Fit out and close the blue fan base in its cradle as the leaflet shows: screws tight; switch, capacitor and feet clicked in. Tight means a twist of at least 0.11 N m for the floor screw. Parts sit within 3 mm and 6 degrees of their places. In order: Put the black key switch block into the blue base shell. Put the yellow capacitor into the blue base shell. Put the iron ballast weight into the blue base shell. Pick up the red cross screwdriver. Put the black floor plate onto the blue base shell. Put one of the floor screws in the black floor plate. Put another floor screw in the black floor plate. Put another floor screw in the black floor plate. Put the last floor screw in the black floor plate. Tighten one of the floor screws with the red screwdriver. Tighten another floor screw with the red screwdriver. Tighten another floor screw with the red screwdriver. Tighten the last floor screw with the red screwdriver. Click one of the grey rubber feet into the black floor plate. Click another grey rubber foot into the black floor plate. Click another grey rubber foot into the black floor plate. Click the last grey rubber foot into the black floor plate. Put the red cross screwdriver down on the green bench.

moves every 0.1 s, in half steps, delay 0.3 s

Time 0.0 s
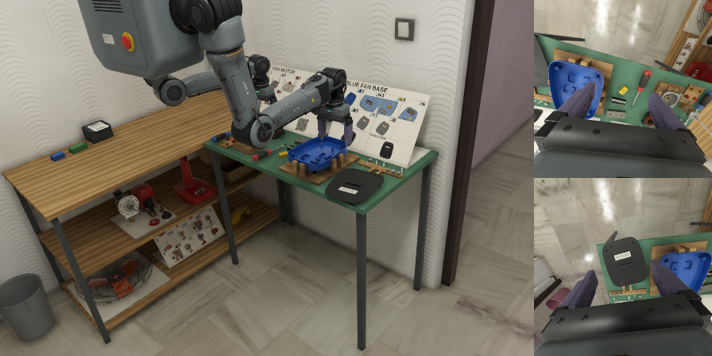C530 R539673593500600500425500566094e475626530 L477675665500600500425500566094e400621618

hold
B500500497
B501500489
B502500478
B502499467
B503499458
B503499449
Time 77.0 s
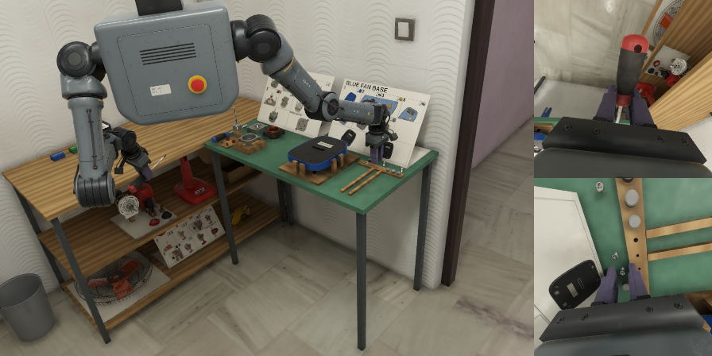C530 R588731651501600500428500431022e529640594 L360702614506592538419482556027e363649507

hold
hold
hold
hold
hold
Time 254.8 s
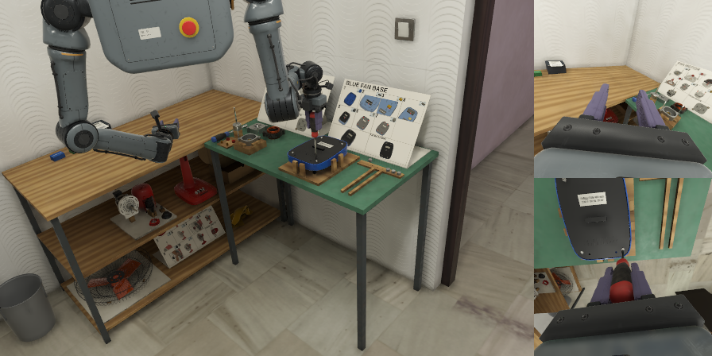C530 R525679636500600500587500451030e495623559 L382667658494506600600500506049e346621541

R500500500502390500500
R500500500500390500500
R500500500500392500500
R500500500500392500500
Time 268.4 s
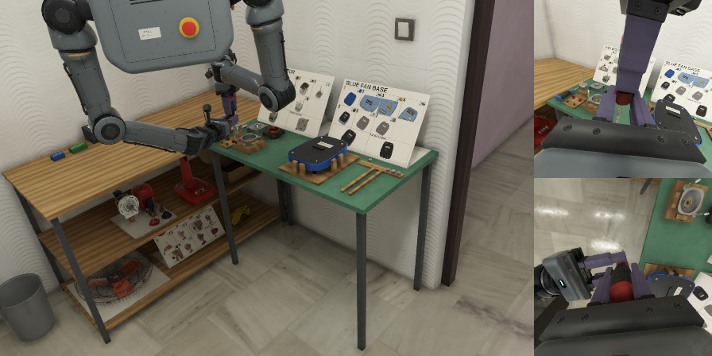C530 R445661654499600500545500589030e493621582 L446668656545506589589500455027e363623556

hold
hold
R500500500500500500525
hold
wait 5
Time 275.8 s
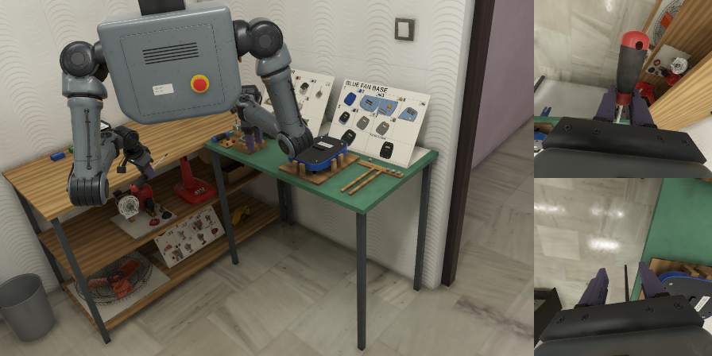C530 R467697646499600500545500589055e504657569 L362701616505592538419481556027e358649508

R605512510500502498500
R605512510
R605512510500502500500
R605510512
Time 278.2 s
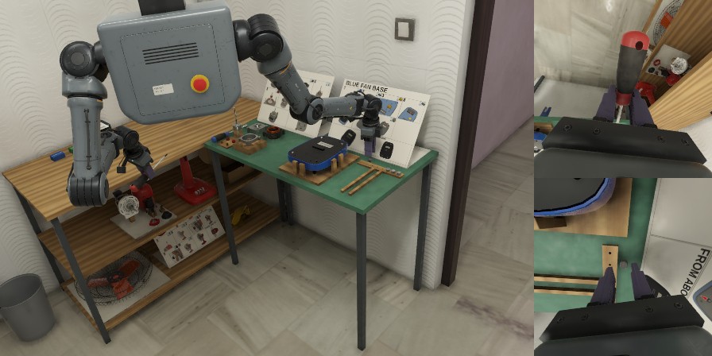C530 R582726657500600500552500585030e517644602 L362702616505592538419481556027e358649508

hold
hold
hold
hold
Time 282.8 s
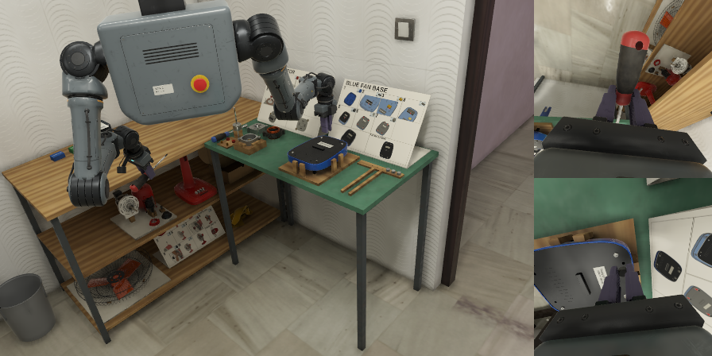C530 R541708687500600500572500569014e502644610 L362702616505592538419481556027e358649508

R502512502
R500512500
R500512500
R500510500
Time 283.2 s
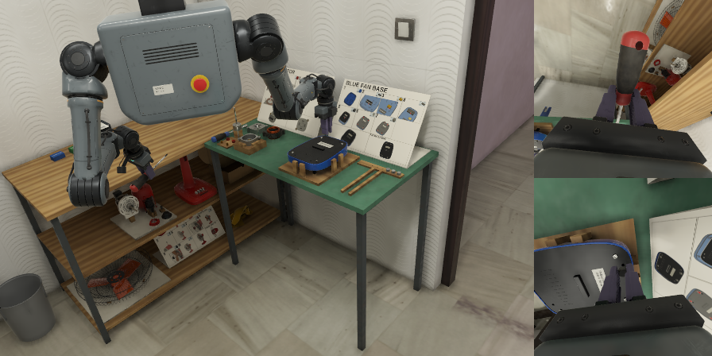C530 R541710687500600500572500569014e501644611 L362702616505592538419481556027e358649508

R500510500
R500512500
R500512502
R498510502
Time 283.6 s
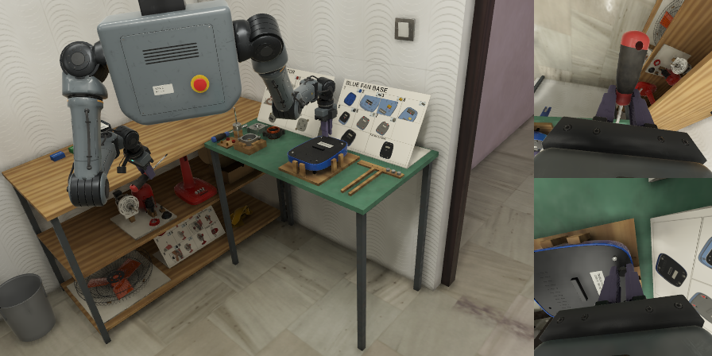C530 R541713687500600500572500569014e500643612 L362702616505592538419481556027e358649508

R500508500
hold
R500504500
hold
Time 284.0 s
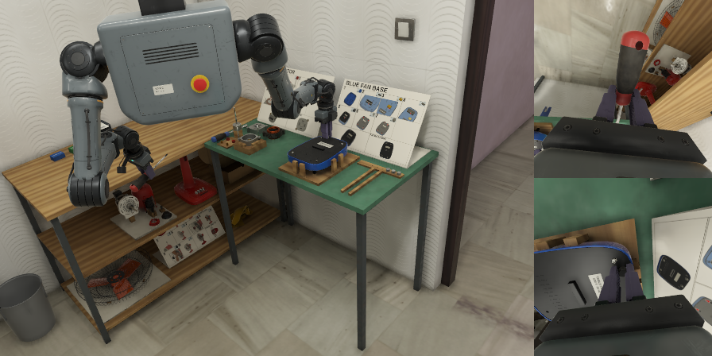C530 R541715687500600500572500569014e500643612 L362702616505592538419481556027e358649508

hold
R500500500
hold
hold
hold
R500500500500500500514
R500500500500500500513
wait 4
R500496500
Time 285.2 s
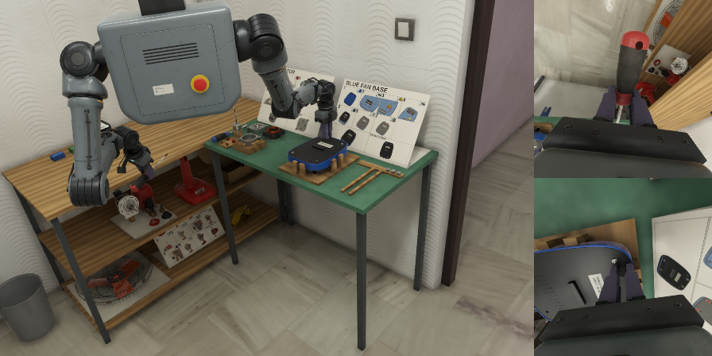C530 R541715687500600500572500569022e500643612 L362702616505592538419481556027e358649508

R500488500
R500480500
R500478500
R507484495500500500503
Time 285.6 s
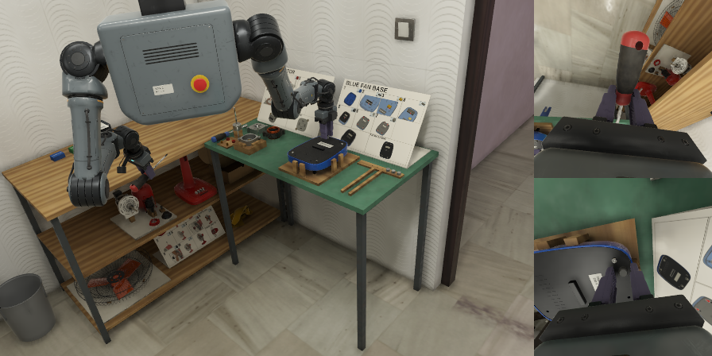C530 R541713687500600500572500569027e500643612 L362702616505592538419481556027e358649508

R527492475
R549498453
R565500436
R571500429
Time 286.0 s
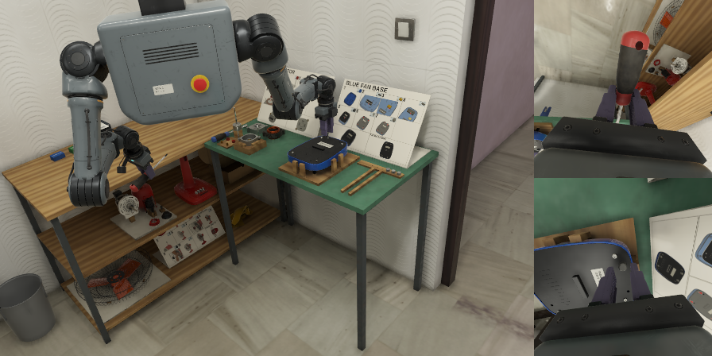C530 R543710685500600500572500569031e502644609 L362701616505592538419481556027e358649508

R576500425
R578500425
R578500425
R576502425
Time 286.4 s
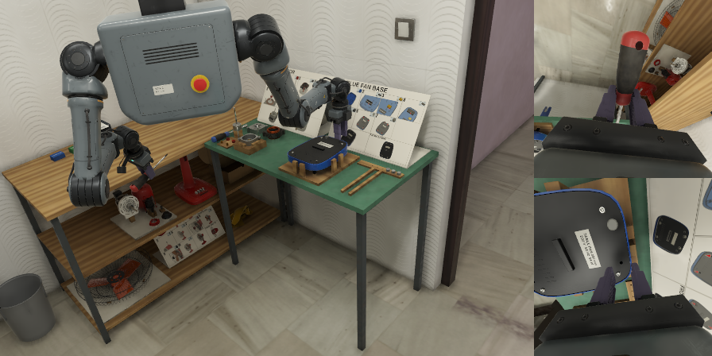C530 R559710670500600500572500569030e507648600 L362702616505592538419481556027e358649508

R576502425
R578500425
R578500423
R574506427
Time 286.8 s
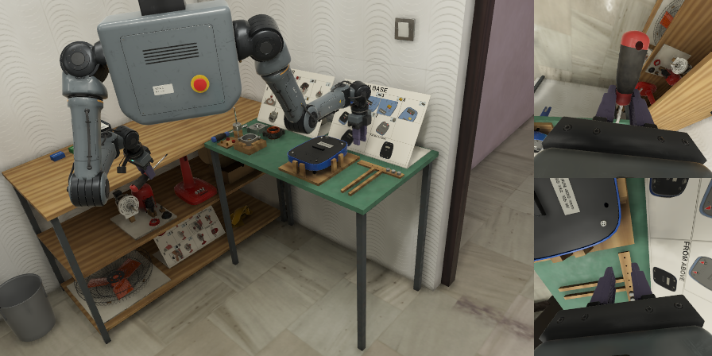C530 R575710653500600500572500569030e512650593 L362702616505592538419481556027e358649508

R567524432
R551544447
R529562473
R507566495
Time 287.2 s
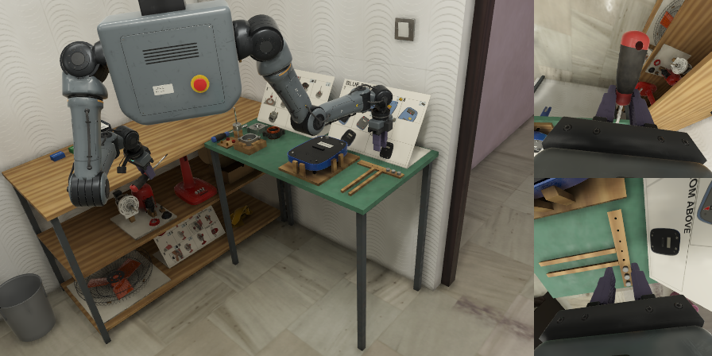C530 R592712637500600500572500569030e518649590 L362702616505592538419481556027e358649508

R498552504
R498534502
hold
hold
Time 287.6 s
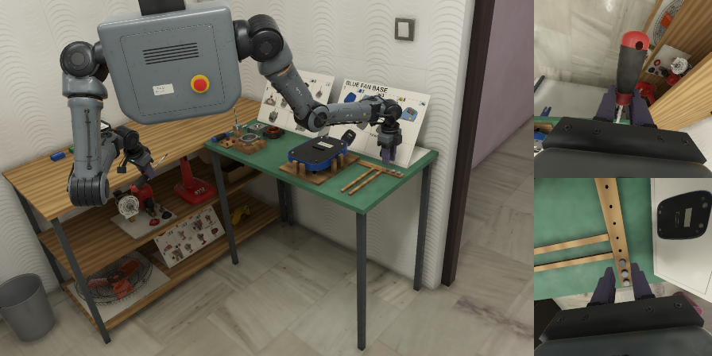C530 R595724633500600500572500569030e520647593 L362702616505592538419481556027e358649508

hold
hold
hold
hold
hold
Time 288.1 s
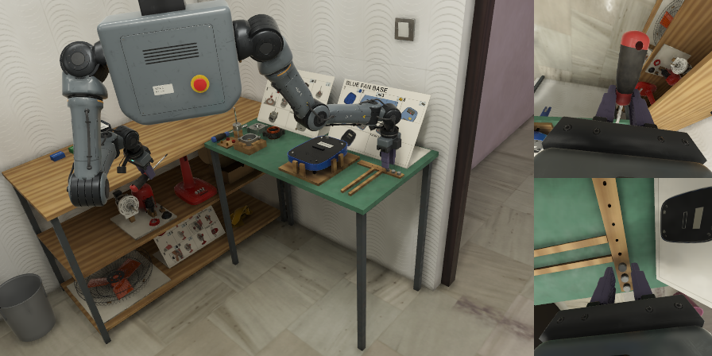C530 R595727634500600500572500569030e520646594 L362702616505592538419481556027e358649508

R500510500
R500520498502498500500
R500520498
R500518500500500500500
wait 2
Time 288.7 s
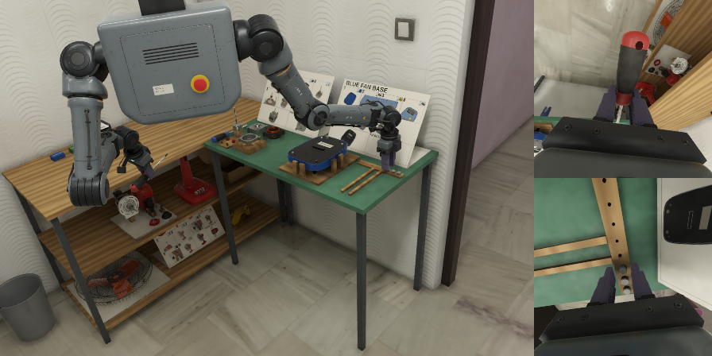C530 R595730633500600501572499570030e520646594 L362702616505592538419481556027e358649508

R500500500
R498502500500500500470
hold
R500500500
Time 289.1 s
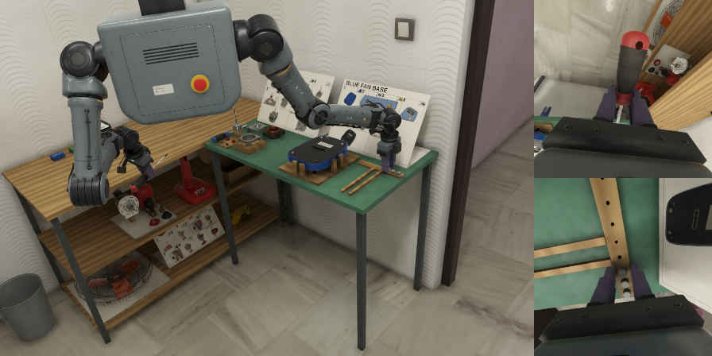C530 R595731633500600500572500569030e521645595 L362702616505592538419481556027e358649508

hold
hold
hold
hold
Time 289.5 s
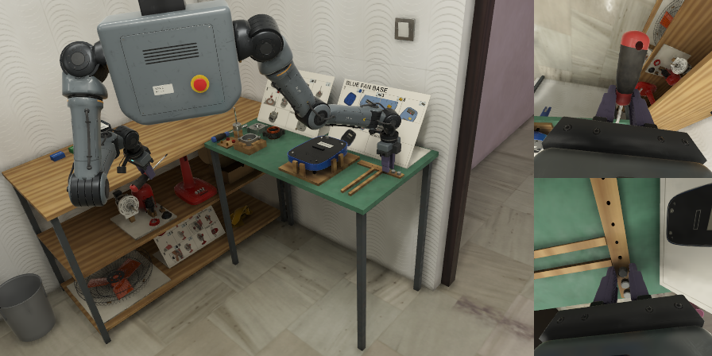C530 R595731633500600500572500569015e521646595 L362702616505592538419481556027e358649508

hold
R500472500
R500442500
R500418500
R495406506
R473416525
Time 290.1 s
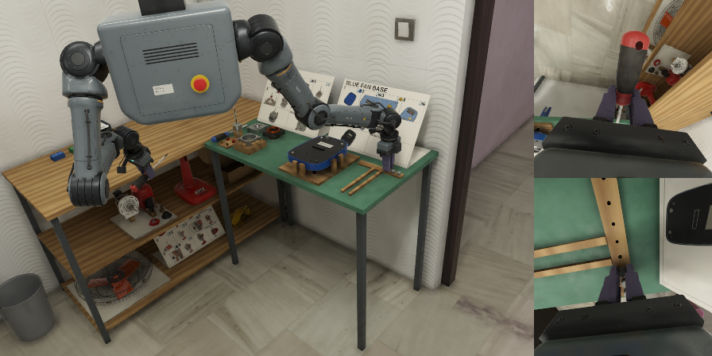C530 R595727633500600501572499569014e519647593 L362702616505592538419481556027e358649508

R449436547
R431466564
R424490573
R422500575
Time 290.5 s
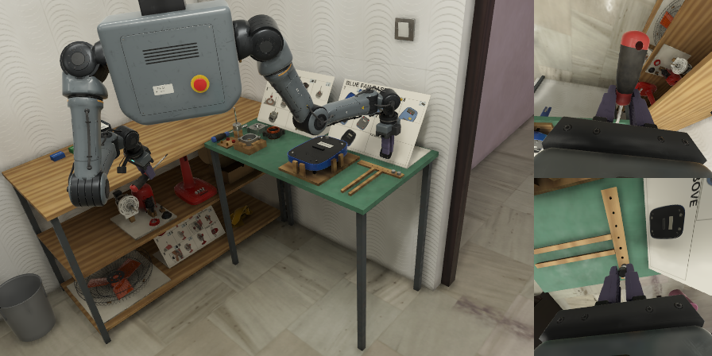C530 R592709637501600501572499569014e517649589 L362702616505592538419482556027e358649508

R420500576
R422500577
R422500575
R425500571
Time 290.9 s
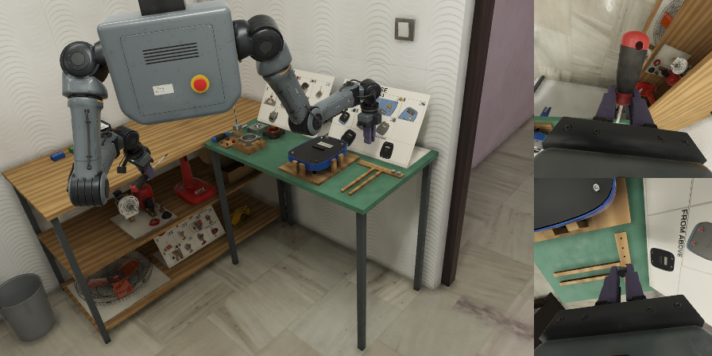C530 R575706653500600500572500569014e513650592 L362702616505592538419481556027e358649508

R433502566
R451506547
R471508529
R487508513
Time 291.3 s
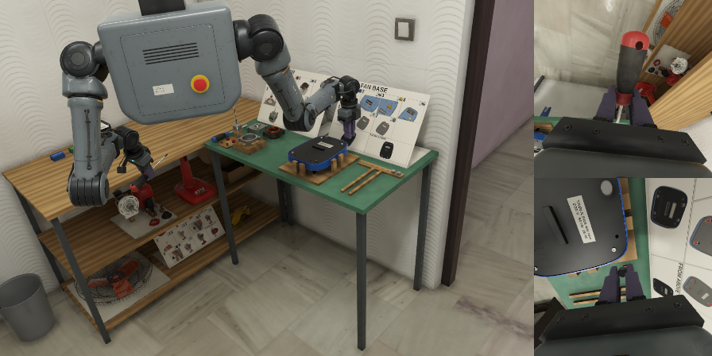C530 R558706669500600500572500569014e508648600 L362702616505592538419481556027e358649508

hold
R500500500
hold
hold
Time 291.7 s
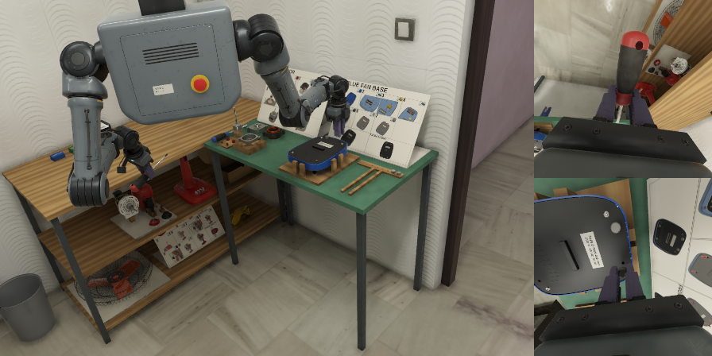C530 R553708674500600500572500569014e506647602 L362702616505592538419481556027e358649508

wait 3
R500502500
R500506500
R500510500
R500512502
R500512502
